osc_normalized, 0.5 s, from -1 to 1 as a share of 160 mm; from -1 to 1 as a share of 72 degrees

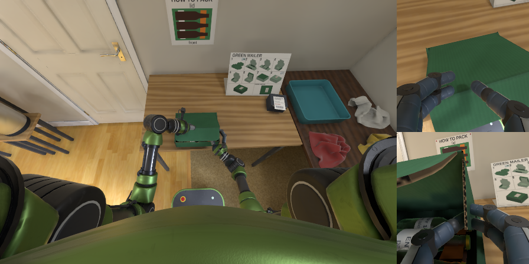R 496 -111 116, 98 13 12, 13 -99 -3, 0, tips 0 2 142, 12 16 144, -12 17 145. L 485 63 233, 56 -19 -81, -35 -93 -2, 22, tips 0 20 145, 12 -19 146, -12 -19 147. Base. Camera 94 25 913, 45 -3 -89, -4 -100 2

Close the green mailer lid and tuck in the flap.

[0.002, -0.001, -0.001, 0.000, 0.000, 0.000, 1.00, 0.000, 0.000, 0.000, 0.000, 0.000, 0.000, 0.000, 0.000, 0.000, 0.029, -0.139, -0.264, 0.010, 0.051, 0.007, 0.66, 0.000, 0.000, 0.000, 0.000, 0.000, 0.000, 0.000, 0.000, 0.000, 0.000, 0.000, 0.000]
